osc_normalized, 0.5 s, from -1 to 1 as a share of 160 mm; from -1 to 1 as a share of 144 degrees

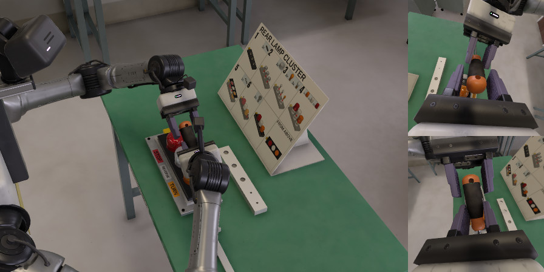R 519 -44 1068, 16 91 -38, 98 -11 15, 29. L 521 1 1088, -1 -82 -57, -100 2 0, 47. Base. Camera 171 -854 1979, 30 65 -70, 91 -41 1

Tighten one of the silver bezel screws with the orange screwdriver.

[0.000, 0.000, 0.000, 0.000, 0.000, 0.000, 0.74, -0.003, -0.041, -0.029, 0.000, 0.000, 0.000, 0.00, 0.000, 0.000, 0.000]
